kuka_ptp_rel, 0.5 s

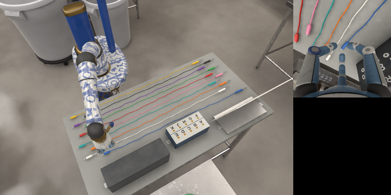R joints 16 51 0 64 -1 72 -20, 601 -166 948, -11 1 -99, 99 7 -11, 30, tips 0 -23 147, 20 11 147, -20 11 147. Torso joints 554. Base. Camera 1084 -131 2007, -51 24 -83, 47 88 -4

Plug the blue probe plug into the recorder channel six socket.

PTP_REL {A1 -0.20, A2 4.97, A3 0.10, A4 -4.38, A5 -0.10, A6 -0.61, A7 -0.16}
GRIP(30.5)
